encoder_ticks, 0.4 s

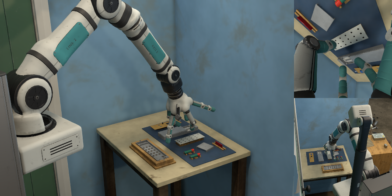R joints 1 47 96 -1 16 -76, 714 -14 84, 37 -1 -93, 23 97 8, 53, tips 0 -35 146, 113 -36 129, 20 28 146, -20 27 146, -113 -37 129. Torso joints 740. Camera -486 -1097 828, 63 69 -36, 72 -69 -4
2062,2579,3140,2040,2224,1179,53,0,-35,146,113,-36,129,20,28,146,-20,27,146,-113,-37,129,740

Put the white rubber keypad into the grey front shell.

2063,2633,3042,2045,2349,1174,55,0,-36,146,113,-36,129,21,29,146,-21,28,146,-113,-37,129,740
